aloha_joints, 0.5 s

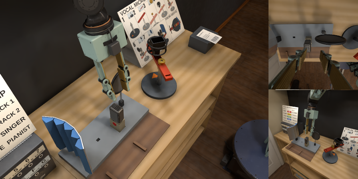R joints -25 55 62 10 73 50, 861 440 1044, -22 8 -97, -49 -87 4, 52. Torso joints 179. Base. Camera 639 995 1711, 19 -64 -75, -96 -29 0
[-0.429, 0.955, 1.085, 0.171, 1.280, 0.879, 0.29, 0.179, 0.000, 0.000, 0.000]

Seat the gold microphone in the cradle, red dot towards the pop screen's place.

[-0.434, 1.027, 0.998, 0.198, 1.302, 0.731, 0.29, 0.179, 0.000, 0.000, 0.000]
